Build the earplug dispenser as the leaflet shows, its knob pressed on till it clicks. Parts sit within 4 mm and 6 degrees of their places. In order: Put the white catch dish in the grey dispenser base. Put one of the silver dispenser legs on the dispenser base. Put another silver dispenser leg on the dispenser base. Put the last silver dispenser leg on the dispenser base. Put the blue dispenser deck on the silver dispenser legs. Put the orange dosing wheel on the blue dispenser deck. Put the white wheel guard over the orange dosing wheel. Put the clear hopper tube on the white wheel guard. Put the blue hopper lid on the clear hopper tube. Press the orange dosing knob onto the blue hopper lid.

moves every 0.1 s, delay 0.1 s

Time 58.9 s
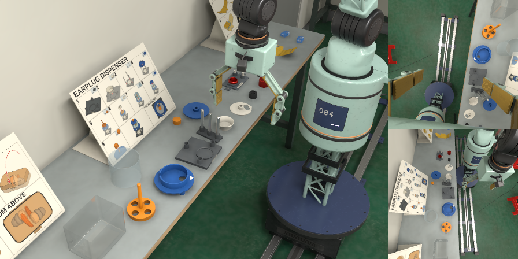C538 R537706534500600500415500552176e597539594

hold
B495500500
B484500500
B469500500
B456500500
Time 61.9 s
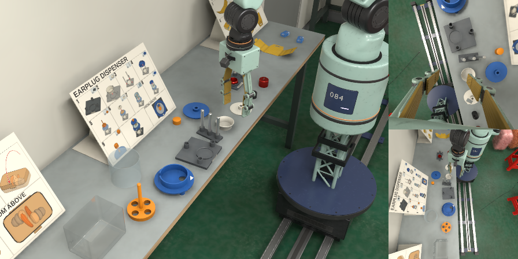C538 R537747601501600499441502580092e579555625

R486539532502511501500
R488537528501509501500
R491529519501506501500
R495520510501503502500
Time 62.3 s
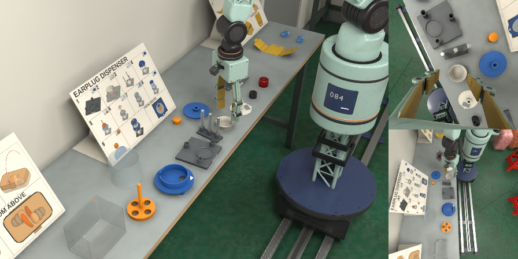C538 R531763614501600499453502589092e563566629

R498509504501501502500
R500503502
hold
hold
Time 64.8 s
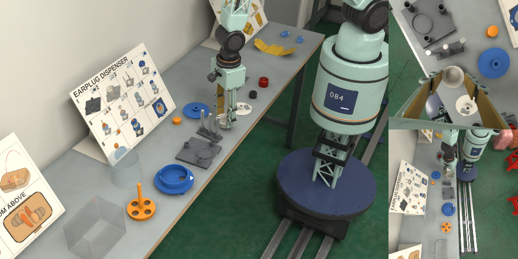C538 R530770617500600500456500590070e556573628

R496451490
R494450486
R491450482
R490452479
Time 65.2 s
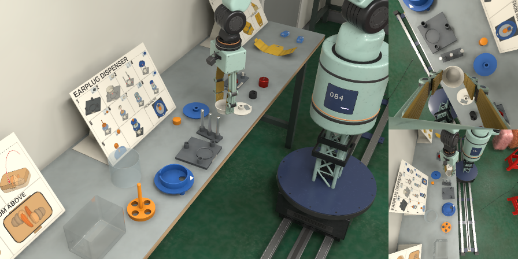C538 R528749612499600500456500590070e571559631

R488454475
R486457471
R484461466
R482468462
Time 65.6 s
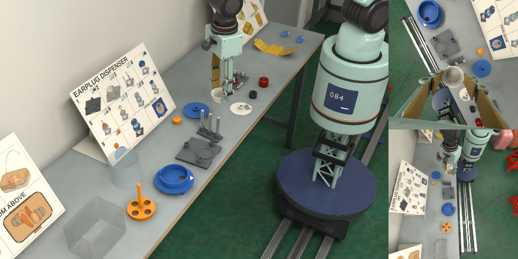C538 R523730602500600500456499590070e584550632

R480481457
R479496455
R481519459
R485536466
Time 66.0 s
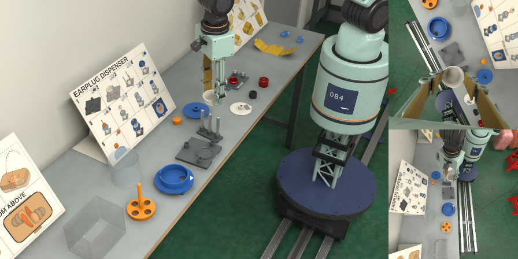C538 R514724584501600501456499590070e584552625

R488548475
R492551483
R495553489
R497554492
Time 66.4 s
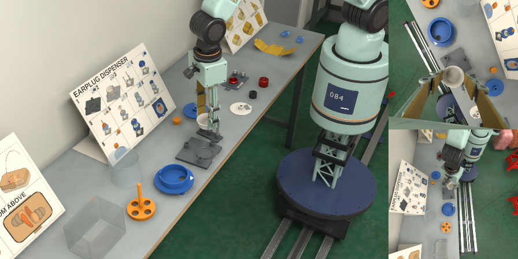C538 R510743575501600501456500590070e572565614

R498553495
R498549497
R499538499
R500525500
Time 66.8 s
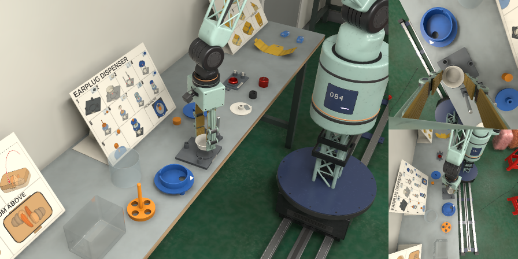C538 R509765573501600500456500590070e561578606

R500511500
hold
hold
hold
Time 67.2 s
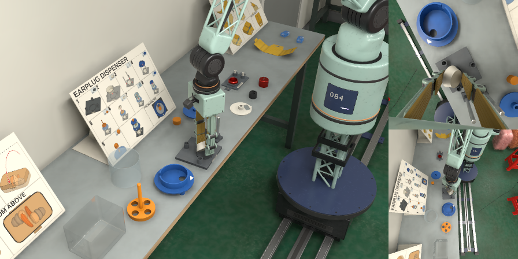C538 R509769573500600500456500590058e558582604

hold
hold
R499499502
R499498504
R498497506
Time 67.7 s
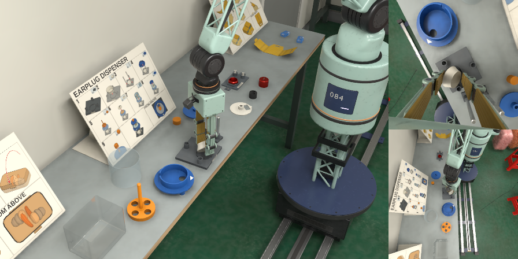C538 R509769573500600500456500590058e558582604

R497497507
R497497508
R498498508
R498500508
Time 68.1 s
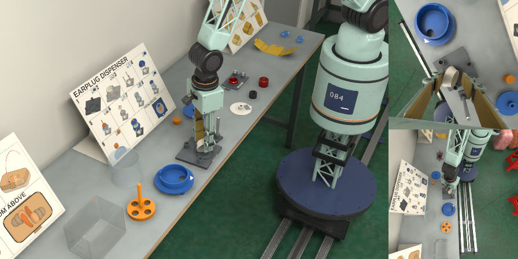C538 R508768576500600500456500590058e558581607

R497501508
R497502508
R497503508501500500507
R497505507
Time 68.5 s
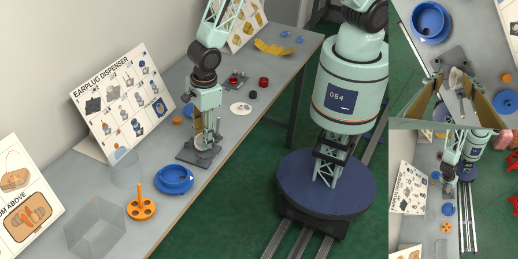C538 R507768579500600500456500590058e557581609

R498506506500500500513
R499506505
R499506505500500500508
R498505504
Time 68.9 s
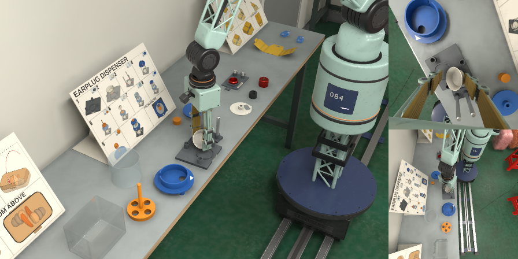C538 R506770582500600500456500590073e555582610

R498505504500500500508
R498503505
R498502505500500501506
R498501505
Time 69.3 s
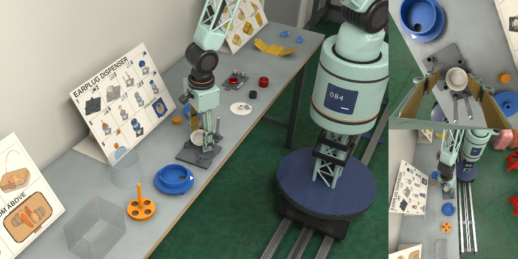C538 R505772584500600500456500590088e553583611

R498501505500500500504
R498501506
R498500506
R499500504
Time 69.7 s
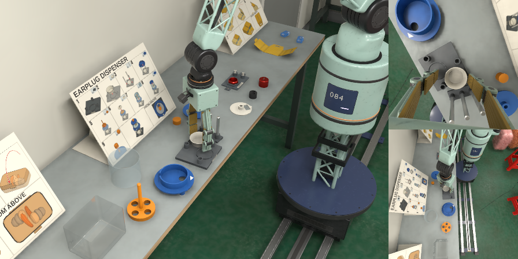C538 R504773586500600500456500590098e552583612

hold
hold
hold
R500498502501500500488
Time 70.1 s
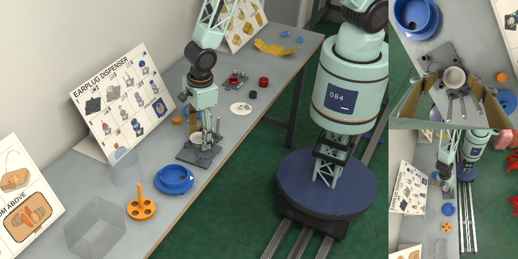C538 R504773587500600500456500590098e552583613

R500497503500500500460
hold
hold
hold
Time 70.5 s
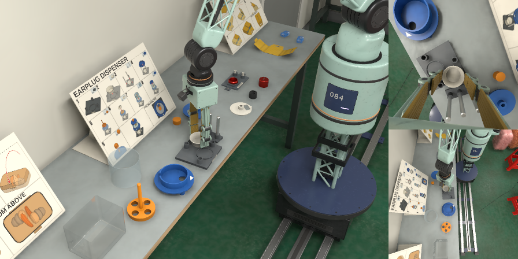C538 R504772588500600500456500590070e553583613

hold
hold
R500493500
R500483500
R500466500
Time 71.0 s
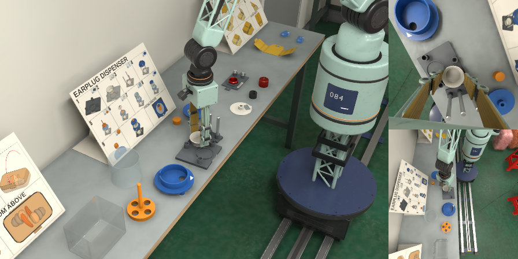C538 R504770588500600500456500590069e553582614

R501455499
R502447497
R501446495501500499500
R502445494
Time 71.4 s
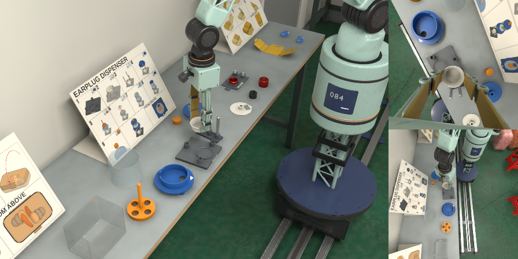C538 R504751587499600499456500590069e563570618

R502445491
R503446488
R505451486
R506465483
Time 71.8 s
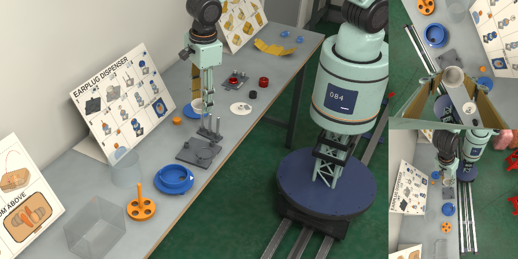C538 R506728583499600500456500590069e576558622

R506485480
R505514481
R504537485
R503552490
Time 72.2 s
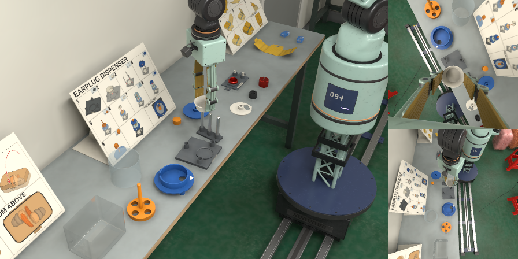C538 R508725576500600501456499590069e580556620

R502555493
R502555496
R501555497
R501554499
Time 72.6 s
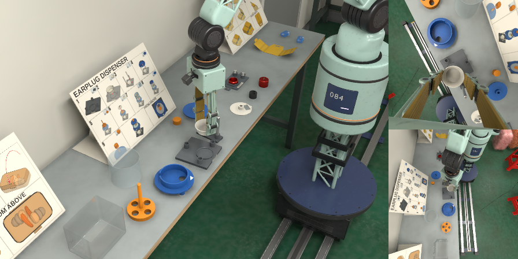C538 R509748573501600501456500590069e570568611

R501550500
R501539500
R500525500
R500511500
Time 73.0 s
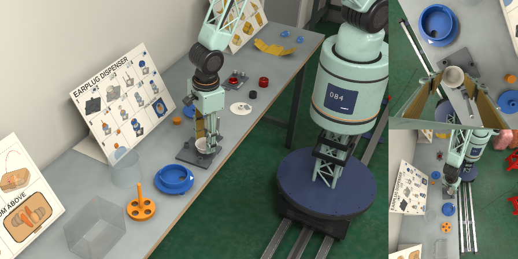C538 R509767573501600500456500590069e560580605

hold
hold
hold
R500504500
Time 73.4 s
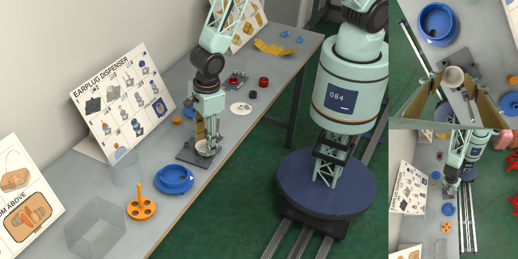C538 R509769573500600500456500590069e559582604

R500507501
R499508501
R499507500
hold
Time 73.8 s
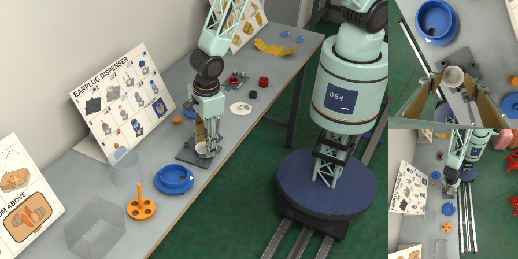C538 R509771573500600500456500590069e557583604

hold
R501501500
hold
R500501500500500500515
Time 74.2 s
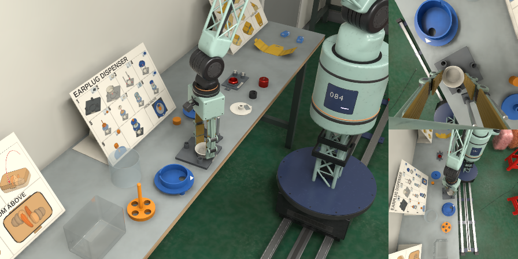C538 R509772573500600500456500590069e557584603

hold
hold
hold
hold
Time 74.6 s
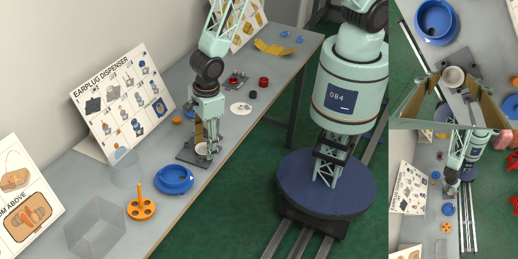C538 R509772573500600500456500590084e557584603

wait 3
R500494500
R501485500500501500500
R501472502500505500500
R502463505500510500460
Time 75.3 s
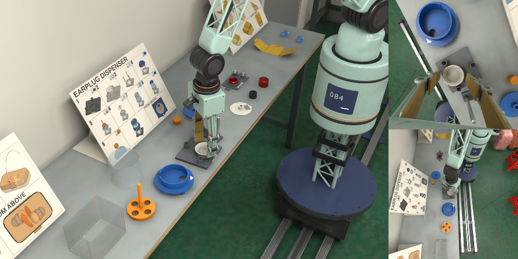C538 R509768573500600500457500590084e558582604

R506458512500514500460
R510459519500516499460
R514466528501517499460
R518475534501517499500
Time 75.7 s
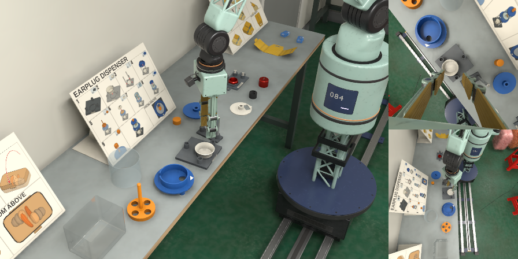C538 R512751579499600499477501597053e567569612

R520486537501516499500
R519495537501514499500
R514503527501510499500
R509506516501506498500
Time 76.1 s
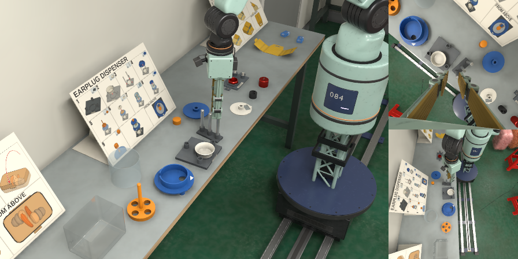C538 R520746594499600499499501600034e574560622

R503506506
hold
R500500500501500500500
R500500500
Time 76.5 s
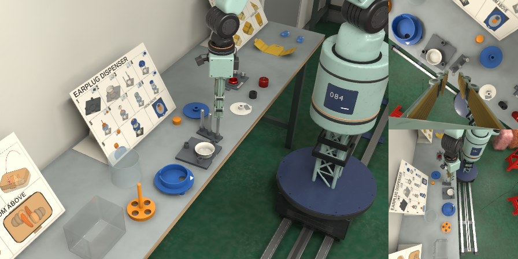C538 R521747597500600499503501600034e573560624

hold
R500501500
R500507500
R500514500
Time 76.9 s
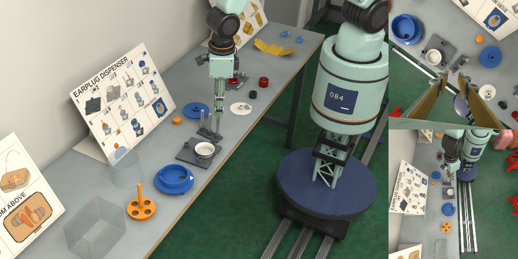C538 R521748597500600500503500600034e573560623

R500523500
R500526500
R500522500
R500514500
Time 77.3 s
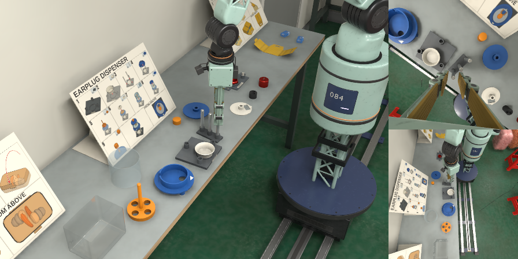C538 R521757597500600500503500600034e567565621

R501506500
hold
hold
R499499500500500500466
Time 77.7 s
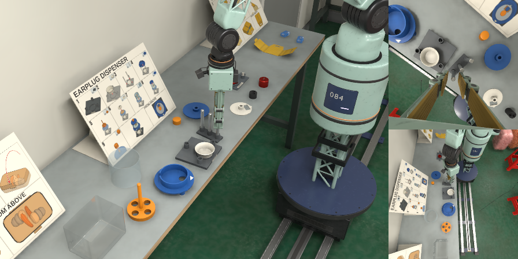C538 R522760597500600500503500600034e565568619

hold
R500500500
hold
hold
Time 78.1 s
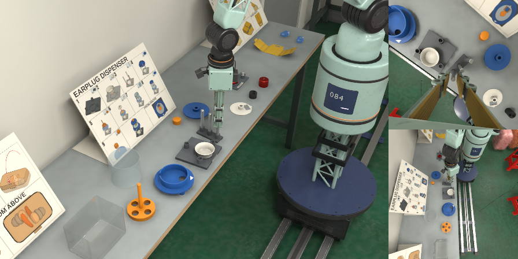C538 R522760597500600500503500600018e565568619

hold
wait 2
R500493500
R500485500
R502479499500501500500
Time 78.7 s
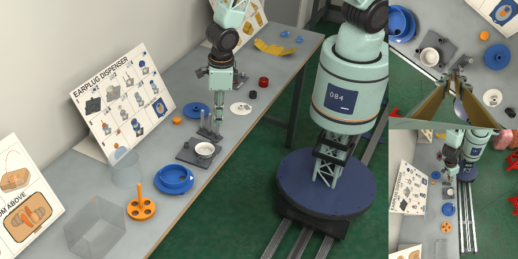C538 R521759597500600500503500600011e566567620

R504479495500502500500
R510483483500505499500
R512490472501507499500
R497498471501509500500
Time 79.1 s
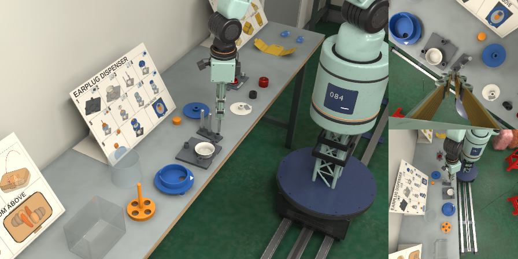C538 R524750594500600499507501600011e572562621

R480502477500509499500
R475506487498507499500
R482508495498504500500
R491505499
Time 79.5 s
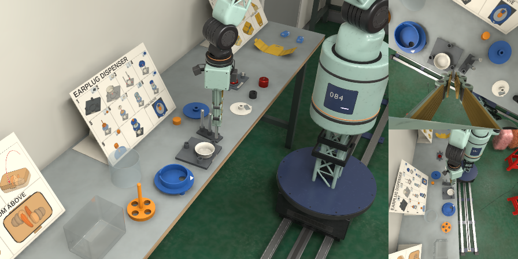C538 R519751584501600501518498598011e571565615

R497502501
hold
hold
R500503500
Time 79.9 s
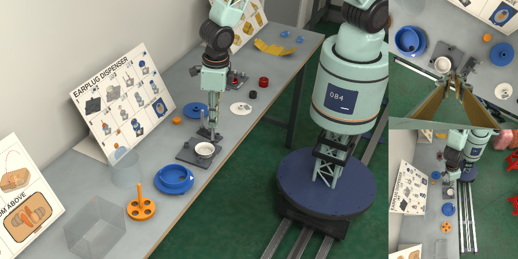C538 R516752584500600500520500598011e569566615

R500506500
R500508500
R500508500
R500508500500501500500
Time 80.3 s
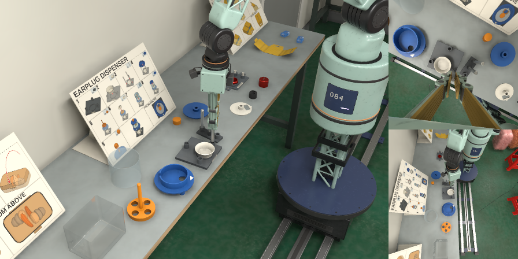C538 R516754584500600500520500598011e568568614

R500509500
R500510500
R500509500
R500505501
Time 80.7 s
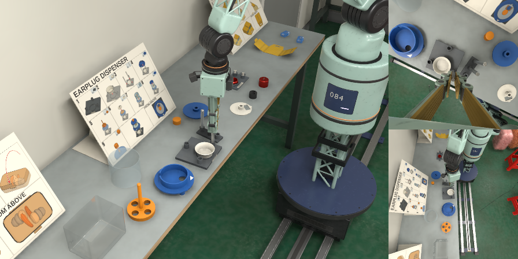C538 R516758584500600500520500598011e566570613

hold
hold
hold
R500502500501500500523
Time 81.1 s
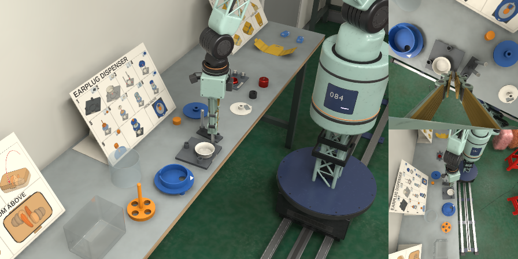C538 R516759584500600500521501598011e565571613

hold
hold
hold
R500499500
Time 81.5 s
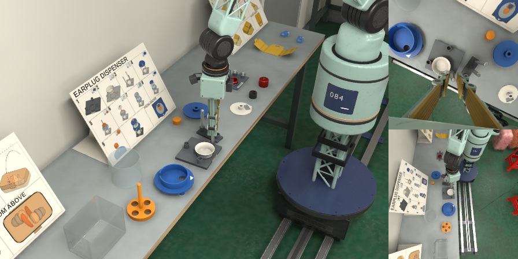C538 R516759584500600500521500598031e565571612

hold
hold
hold
R500494500
R500486500
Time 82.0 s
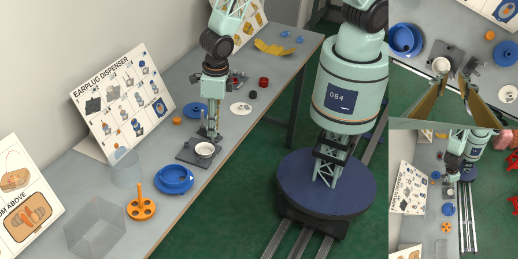C538 R516759584500600500521500598034e565571612

R500475500
R499469503
R498470515500501499500
R497479528500502499500
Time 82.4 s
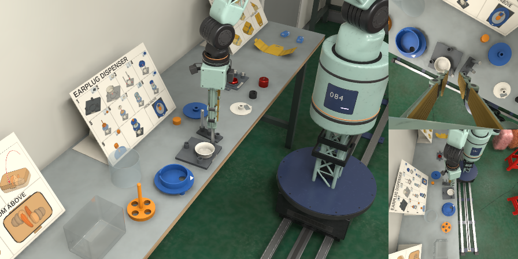C538 R516748585499600500521500598034e570565616

R495492537500502499500
R495502537500502500500
R497508528
R499509516501501500500
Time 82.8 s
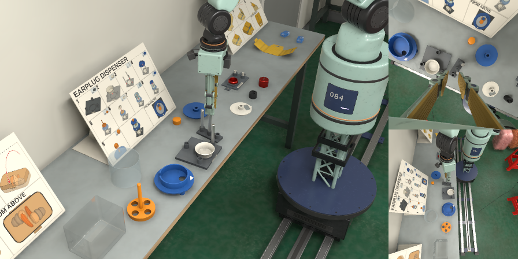C538 R514746600500600499524501597034e571560626

R499505506
hold
hold
hold
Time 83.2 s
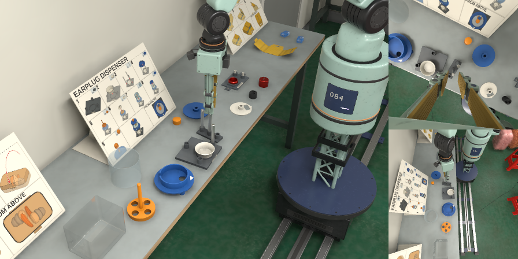C538 R514747602500600500524500597034e569561628

R500507500
R501515500
R500524500
R500527500
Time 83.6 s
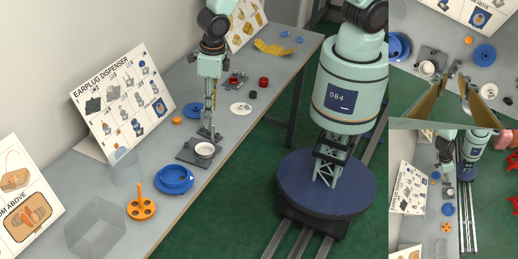C538 R514751602500600500524500597034e567563626

R500522500
R501514500
R501505500
R500502500
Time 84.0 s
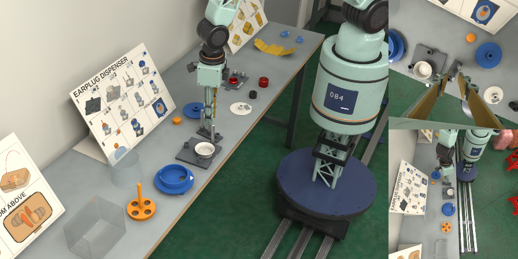C538 R515760602500600500524500597034e562569624

hold
R499500500500500500466
hold
hold
hold
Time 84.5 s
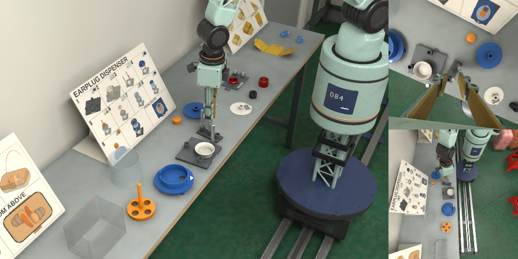C538 R514760602500600500524500597034e561569624

hold
hold
hold
hold
hold
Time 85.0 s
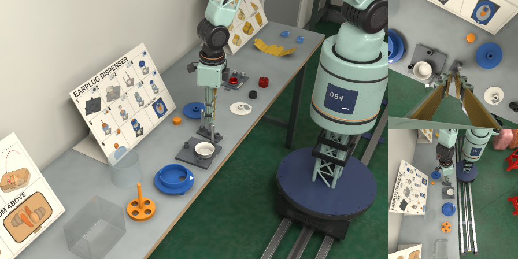C538 R514760602500600500524500597011e561569624

hold
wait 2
R500493500
R500485500
R501475500
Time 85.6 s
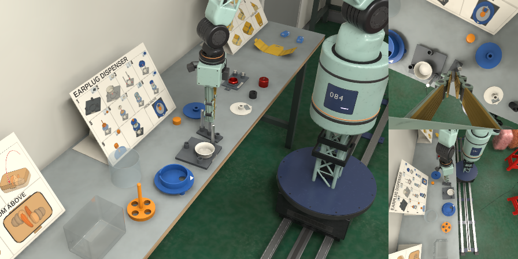C538 R514758602500600500524500597011e562569624

R500469500
R499460499
R496454496
R490454490
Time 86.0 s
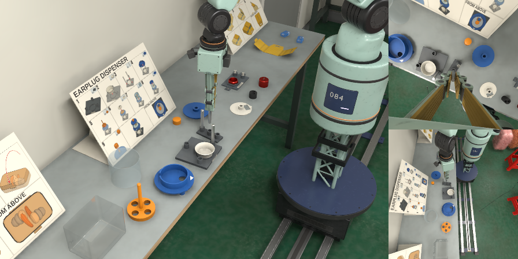C538 R514743602499600500524500597011e570560628

R483461484
R476483477
R470505472
R469526471
